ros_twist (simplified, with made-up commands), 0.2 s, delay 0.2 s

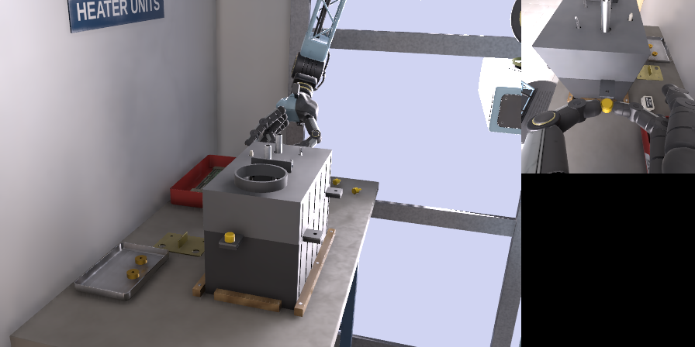R 621 -120 199, -1 75 -66, 100 2 1, 14, tips 0 -22 158, 30 98 174, 0 16 161, -30 98 175. Base. Camera 276 1221 651, 28 -89 -35, -95 -30 2

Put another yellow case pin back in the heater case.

twist: {linear: {x: -0.001, y: 0.111, z: -0.016}, angular: {x: 0.43, y: 0.02, z: 0.01}}
gripper: {position: 0.000}
thumb: {thumb_x: 0.000, thumb_y: 0.000, thumb_z: 0.000}
index: {index_x: 0.000, index_y: 0.000, index_z: 0.000}
middle: {middle_x: 0.000, middle_y: 0.000, middle_z: 0.000}
ring: {ring_x: 0.000, ring_y: 0.000, ring_z: 0.000}
cmd_vel: {linear: {x: 0.000, y: 0.000}, angular: {z: 0.00}}
